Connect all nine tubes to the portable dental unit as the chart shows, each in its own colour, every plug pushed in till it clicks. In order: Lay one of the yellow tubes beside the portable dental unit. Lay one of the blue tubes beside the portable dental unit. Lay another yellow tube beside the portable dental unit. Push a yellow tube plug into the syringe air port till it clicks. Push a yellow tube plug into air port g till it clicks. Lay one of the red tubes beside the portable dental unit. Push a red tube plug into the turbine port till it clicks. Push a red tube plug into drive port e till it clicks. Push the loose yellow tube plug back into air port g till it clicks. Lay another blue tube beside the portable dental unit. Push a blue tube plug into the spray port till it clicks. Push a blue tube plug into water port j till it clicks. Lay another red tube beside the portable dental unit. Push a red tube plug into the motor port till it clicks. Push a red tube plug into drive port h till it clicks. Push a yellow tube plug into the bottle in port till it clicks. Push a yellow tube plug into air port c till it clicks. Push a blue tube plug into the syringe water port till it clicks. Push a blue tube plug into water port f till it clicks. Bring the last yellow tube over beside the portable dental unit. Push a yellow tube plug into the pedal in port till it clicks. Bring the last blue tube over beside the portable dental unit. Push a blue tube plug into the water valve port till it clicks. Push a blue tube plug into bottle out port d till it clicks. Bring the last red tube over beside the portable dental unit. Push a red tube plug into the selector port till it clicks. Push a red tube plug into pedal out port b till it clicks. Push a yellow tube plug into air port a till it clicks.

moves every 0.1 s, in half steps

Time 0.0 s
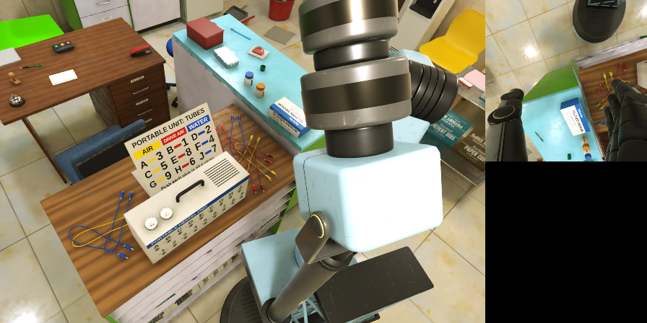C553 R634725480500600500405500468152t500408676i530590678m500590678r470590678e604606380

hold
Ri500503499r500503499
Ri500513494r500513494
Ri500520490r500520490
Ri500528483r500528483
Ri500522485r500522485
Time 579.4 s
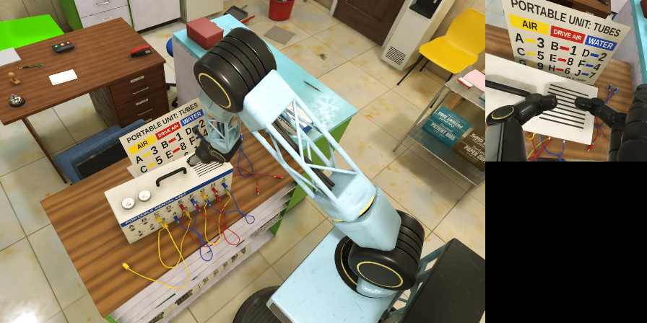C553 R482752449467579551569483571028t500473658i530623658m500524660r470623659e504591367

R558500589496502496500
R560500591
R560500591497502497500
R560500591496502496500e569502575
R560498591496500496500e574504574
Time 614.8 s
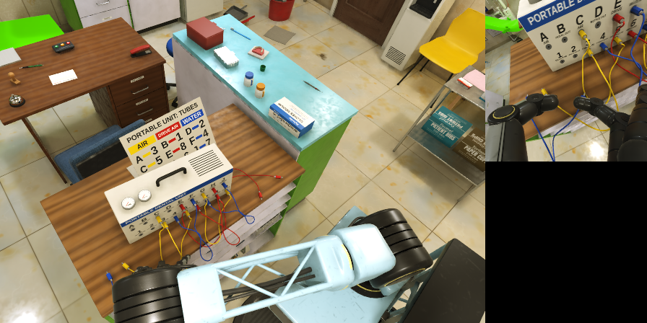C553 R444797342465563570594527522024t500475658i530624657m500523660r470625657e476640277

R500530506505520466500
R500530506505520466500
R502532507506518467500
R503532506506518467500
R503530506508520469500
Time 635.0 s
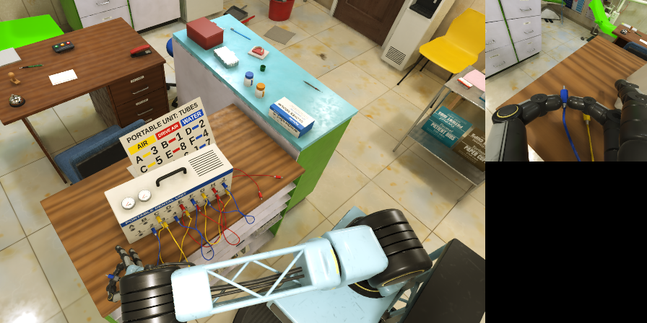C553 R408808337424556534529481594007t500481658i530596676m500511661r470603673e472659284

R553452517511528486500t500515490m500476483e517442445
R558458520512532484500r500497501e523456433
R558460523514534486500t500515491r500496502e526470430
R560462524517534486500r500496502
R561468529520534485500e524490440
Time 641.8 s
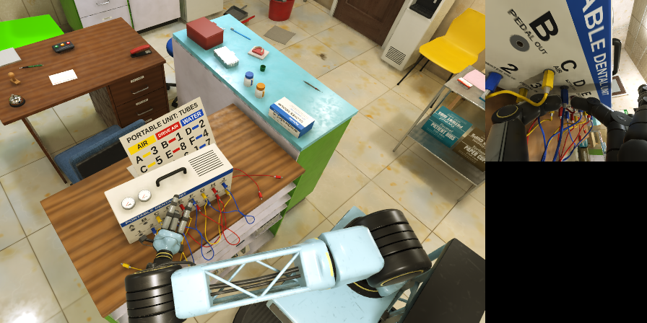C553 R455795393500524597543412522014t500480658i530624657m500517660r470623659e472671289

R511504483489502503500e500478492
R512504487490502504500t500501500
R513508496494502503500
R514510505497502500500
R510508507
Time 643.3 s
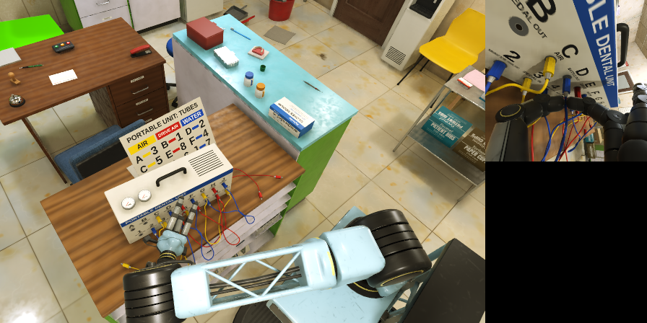C553 R459798392501531595546415527000t500486656i530618663m500510658r470618663e472669288

R492498511t500502500i500492506m500497499r500494504
R493498513t500505499i500492506m500492497r500493505
R493498513t500508497i500492505m500487493r500492505
R492498514t500509496i500493504m500484491r500492505
R490498516t500510495i500494503m500482490r500493504
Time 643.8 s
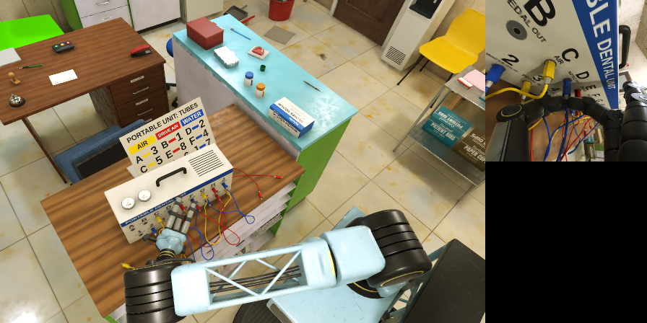C553 R458798393501531595545415527000t500487655i530606671m500510658r470606671e471669290

R489498517t500511494i500493504m500481488r500493504
R489498517t500512494i500493504m500480488r500494503
Ri500493503r500495502
Rt500511495m500481489r500496502
Ri500497501r500496502
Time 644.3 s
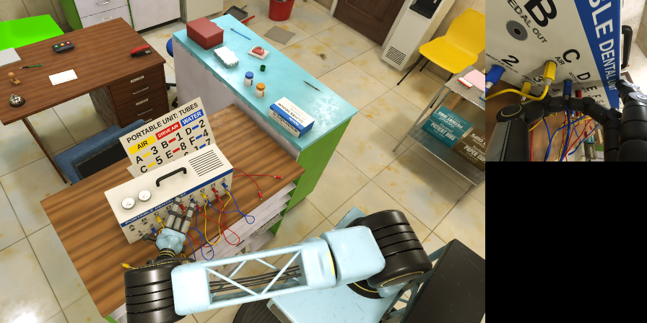C553 R457798393501531595545415527000t500488654i530596675m500509656r470598675e471669290

Ri500498501
hold
R492494517
R490492519
hold
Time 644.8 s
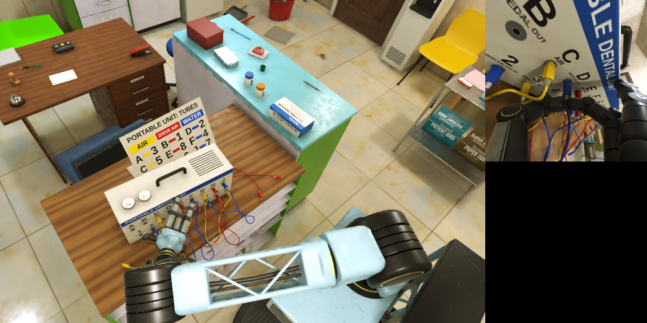C553 R457798394501531595545415527000t500488654i530595676m500509656r470595676e471669290

hold
Rr500499500
hold
hold
hold
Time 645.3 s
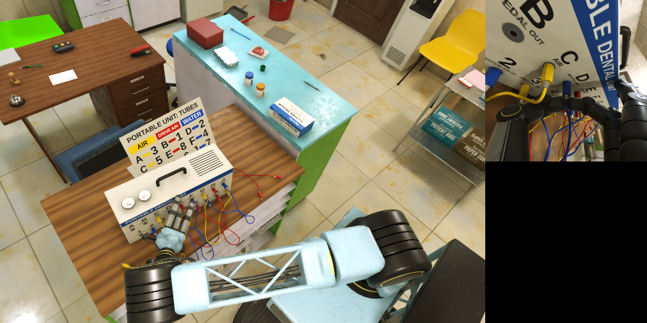C553 R457798394501530595546415526000t500488655i530594676m500509657r470594676e471669291

R493496516
R493496519
hold
R493496519
hold
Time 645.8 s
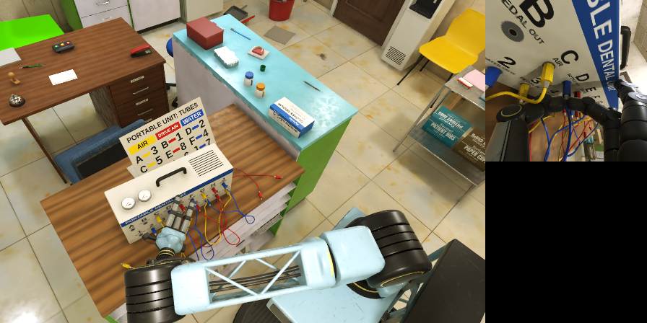C553 R457798394501530596546415526000t500488655i530594676m500509657r470594676e471670291

hold
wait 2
R496498510t500509496i500504498m500483491r500504498
R499500504t500503499i500514493m500492497r500515492
R499502501t500494502i500525485m500505502r500520489
Rt500489503i500517490m500511503r500522486
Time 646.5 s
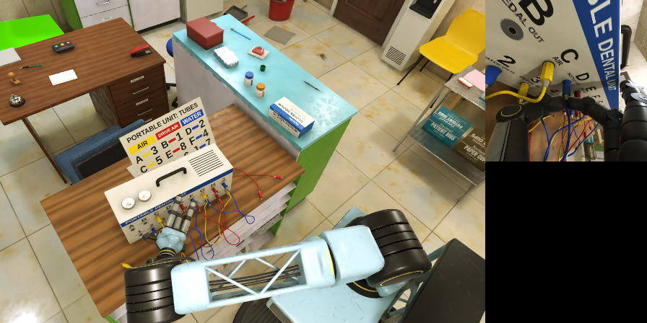C553 R457798394501530595546415526000t500487655i530608670m500510657r470607670e471670291

Rt500488504i500515488m500513503r500517487
Ri500510492m500510502r500511491
Rt500497501m500504501
Rm500499500
Rm500499500
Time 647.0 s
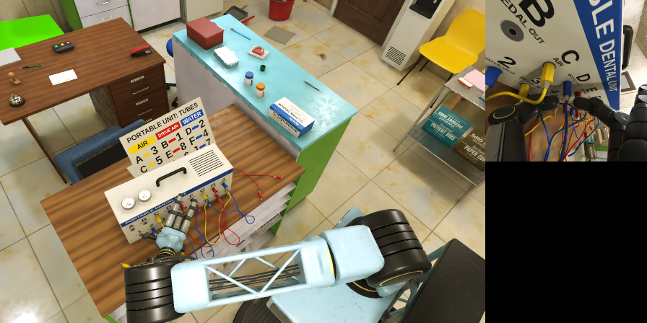C553 R457798395501531595546415527021t500477658i530625657m500521660r470624657e471669291

R501498499t500499500m500501500
R508496491
R515494481
R519494471496498507500e506488465
R521496464493496516500
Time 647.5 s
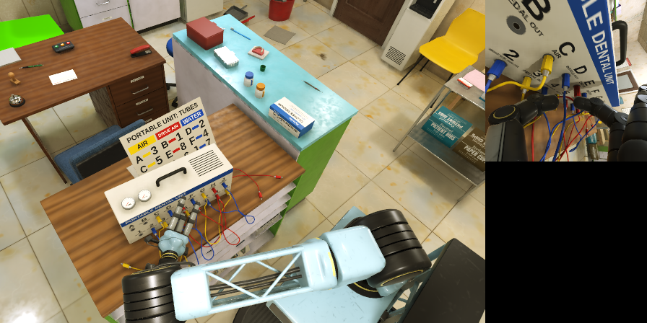C553 R460797390499533594548418529023t500476658i530625657m500522660r470624657e472667287

R516496466489494523500
R509498470485494527500
R508498474484494529500
R508494474482494530500e516484449
R508480472479496527500
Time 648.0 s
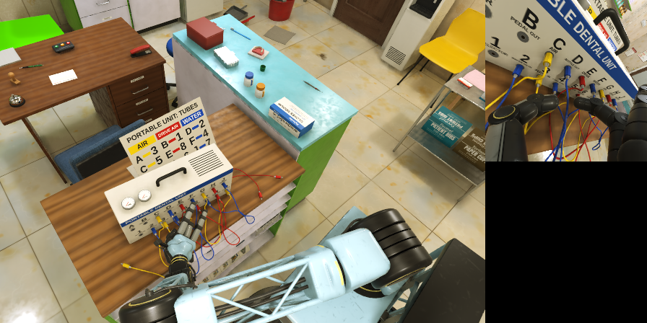C553 R463796381483544588566438543023t500476658i530625657m500522660r470624657e475662273

R507464470476500524500
R505448474474504522500
R507438476469506518500
R507436476469508515500e505372544
R507438479471508513500e510378554
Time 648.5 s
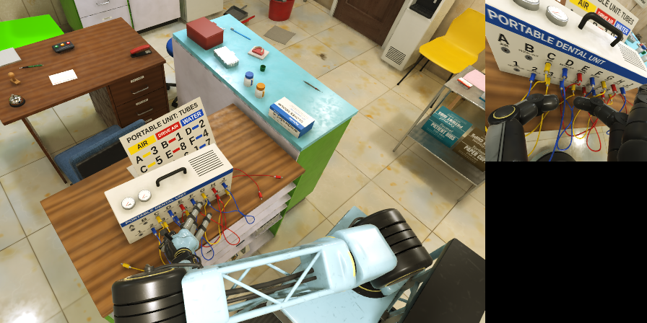C553 R464782374477562575577464553023t500476658i530625657m500522660r470624657e477636276

R504450482476508510500
R501464487483506509500
R500482494
R500494500497500500500
hold
